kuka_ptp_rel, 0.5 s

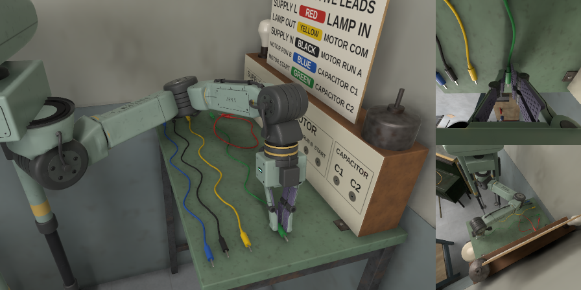R joints -41 93 72 108 -102 -94 15, 679 -152 30, 2 -21 -98, 100 9 0, 11. Torso joints 565. Base. Camera 465 -607 504, 15 84 -52, 98 -17 1

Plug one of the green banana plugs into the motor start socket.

PTP_REL {A1 -3.72, A2 7.59, A3 -3.87, A4 -3.39, A5 -3.67, A6 -1.45, A7 -18.62}
GRIP(0.0)
